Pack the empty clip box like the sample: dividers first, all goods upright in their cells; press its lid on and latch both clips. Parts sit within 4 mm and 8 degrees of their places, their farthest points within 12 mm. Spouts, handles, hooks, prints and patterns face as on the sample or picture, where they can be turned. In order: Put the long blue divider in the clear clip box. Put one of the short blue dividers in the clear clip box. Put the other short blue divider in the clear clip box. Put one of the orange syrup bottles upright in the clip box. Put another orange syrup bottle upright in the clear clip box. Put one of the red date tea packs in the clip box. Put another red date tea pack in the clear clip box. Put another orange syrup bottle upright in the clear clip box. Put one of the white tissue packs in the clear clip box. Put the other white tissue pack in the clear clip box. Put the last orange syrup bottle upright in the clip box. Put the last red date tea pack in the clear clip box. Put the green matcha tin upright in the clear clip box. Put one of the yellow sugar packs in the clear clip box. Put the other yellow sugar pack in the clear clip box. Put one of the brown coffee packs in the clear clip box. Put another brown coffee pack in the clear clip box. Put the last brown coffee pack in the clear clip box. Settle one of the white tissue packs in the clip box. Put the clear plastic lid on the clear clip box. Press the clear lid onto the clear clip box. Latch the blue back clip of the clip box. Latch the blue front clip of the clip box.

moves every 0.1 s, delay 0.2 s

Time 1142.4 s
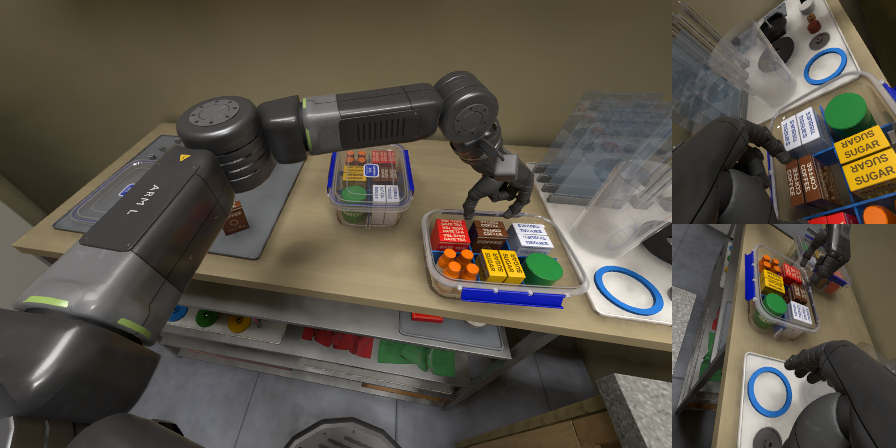C548 R646578286499600500418500557096t515488623i521606624m504606625r487607622l472604602e631549211 L559588335501600500401501488036t514488624i519419625m506457574r490460566l479461560e453545326 E519543

L439498508500495501500
L439498509500495501500i499500500
L439498509500495501500e446501490
L438498509499495500500e445500486
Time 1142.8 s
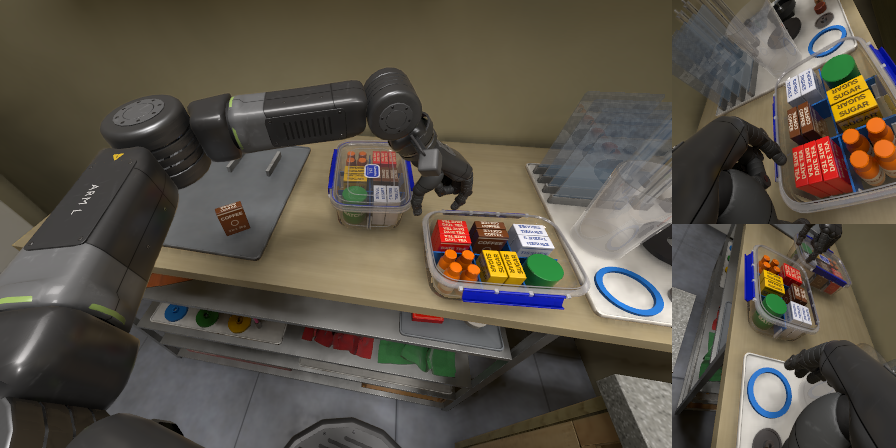C548 R646578286500600500418500557096t515488623i521606624m504606625r487607622l472604602e632549211 L536588339501600501402501482036t515489624i516418625m506457574r490460566l479461560e432546326 E519543

L438498508499495500500
L438498508499495500500
L438499508500495501500
L439500509500495501500
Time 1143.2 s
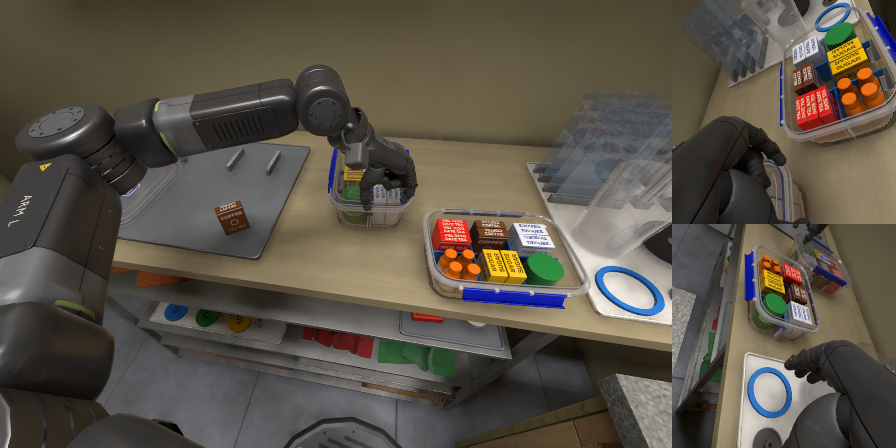C548 R646578286500600500418500557096t515488623i521606624m504606625r487607622l472604602e632549211 L514587342501600501403501475036t515489624i515418625m506457574r490460566l479461560e411547319 E519543

L439500509500495501500e456501471
L438500509500495500500
L438499509500494500500
L439500509500495500500
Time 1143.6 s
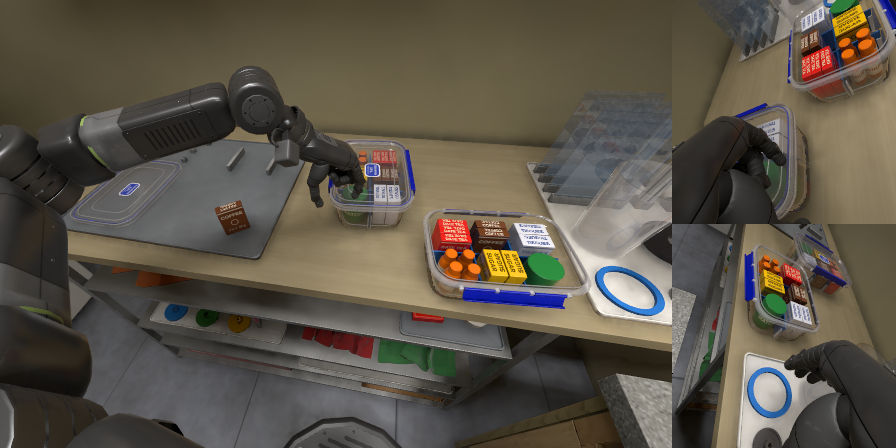C548 R646578286500600500418500557096t515488623i521606624m504606625r487607622l472604602e632549211 L491587346501600501405501469036t515489624i515418625m506457574r490460566l479461560e393548309 E519543

L439500509499495501500
L438501509499495501500
L439501509500495501500
L439502509500495500500
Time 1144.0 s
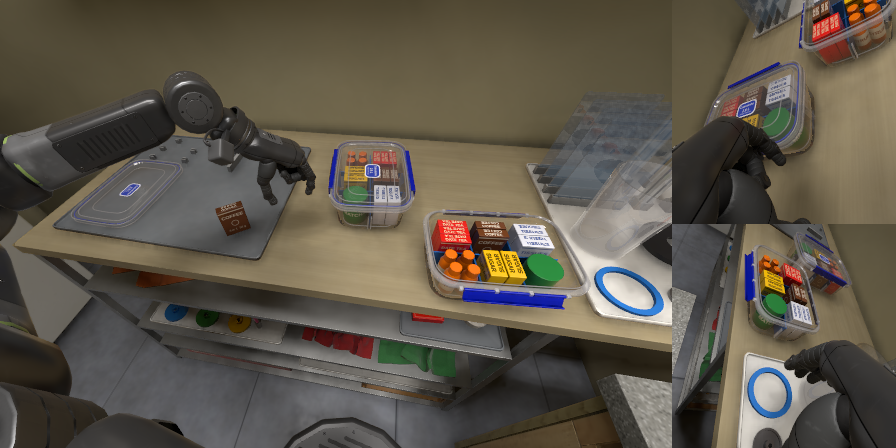C548 R647578286500600500418500557096t515488623i521606624m504606625r487607622l472604602e632549212 L468588350500600500407501462036t515489624i515418625m506457574r490460566l479461560e381550296 E519543

L441503508500495500500
L449507507500495500500
L460514505500496501500
L477517504
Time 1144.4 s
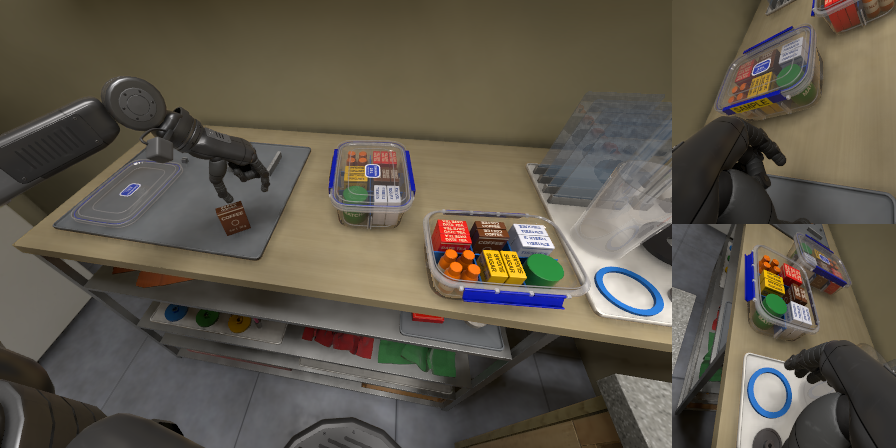C548 R647578286500600500418500557096t515488623i521606624m504606625r487607622l472604602e632549212 L446589353501600501410501456036t515489624i515418625m506457574r490460566l479461560e373551285 E519543

L490517502
L498510500
L500504499
hold
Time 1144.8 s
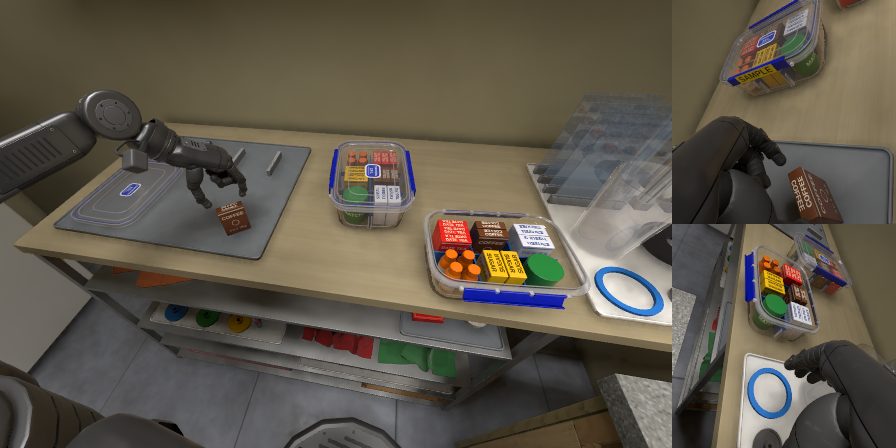C548 R647578286500600500418500557096t515488623i521606624m504606625r487607622l472604602e632549212 L438595355500600500411500454036t515489624i515418625m506457574r490460566l479461560e372552282 E519543

hold
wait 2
L501500500
hold
L501500500
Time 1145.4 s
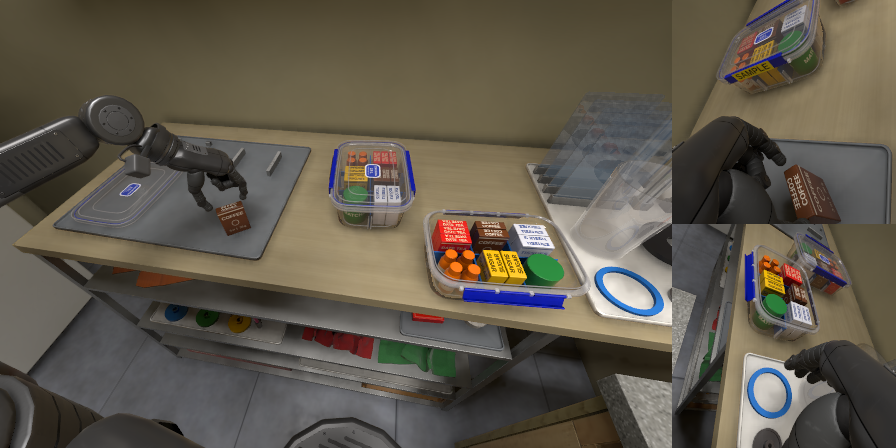C548 R647578286500600500418500557096t515488623i521606624m504606625r487607622l472604602e632549212 L438595355500600500411500454036t515489624i515418625m506457574r490460566l479461560e372552282 E519543

hold
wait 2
L499504500t500503500i500497500
L499508501
L499512501
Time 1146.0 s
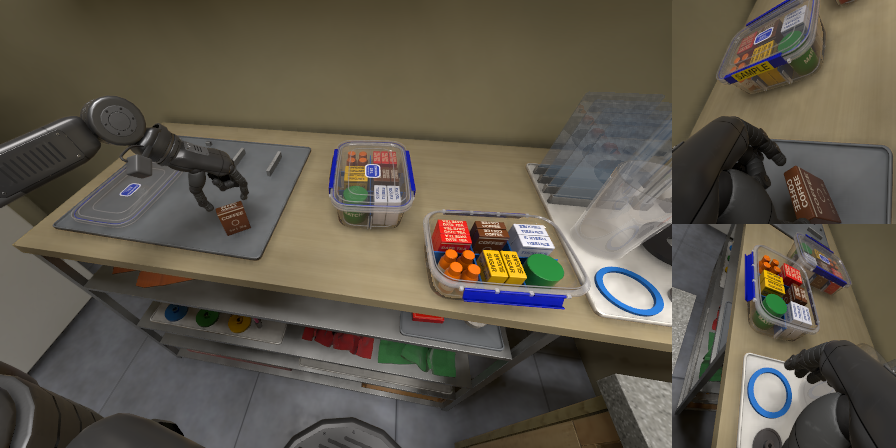C548 R647578286500600500418500557096t515488623i521606624m504606625r487607622l472604602e632549212 L438596355500600500411500454037t515489624i515417625m506457574r490460566l479461560e372552282 E519543

L500511500
L500508499
hold
hold
